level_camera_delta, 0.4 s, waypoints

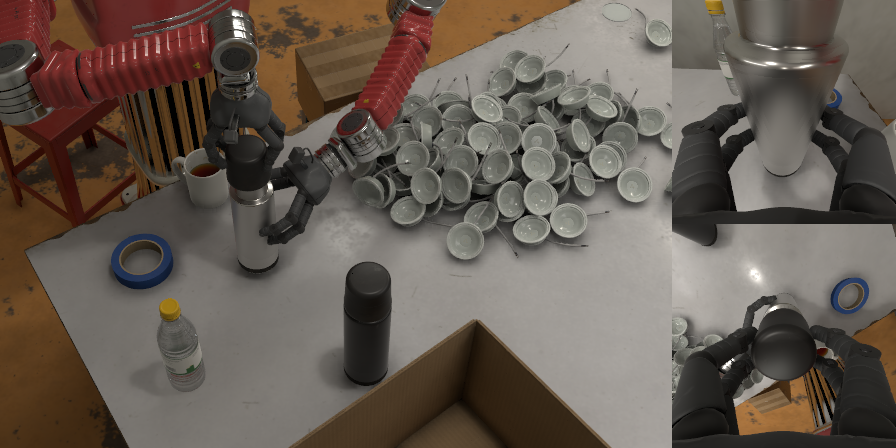R -157 1106 1046, 0 100 0, -100 0 9, 56, tips 19 -36 146, 18 36 146, -18 36 146, -18 -36 146. L -151 1274 1050, -78 37 -50, -54 0 84, 65, tips 19 40 146, 18 -41 146, -18 -41 146, -18 40 146. Camera 1402, -1 78 63, 100 1 0

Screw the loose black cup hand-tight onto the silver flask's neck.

R500526500500500500485t499534488i504452479m504453480r504547481 L500499500500500500486t500465489i501549483m501549482r501451481
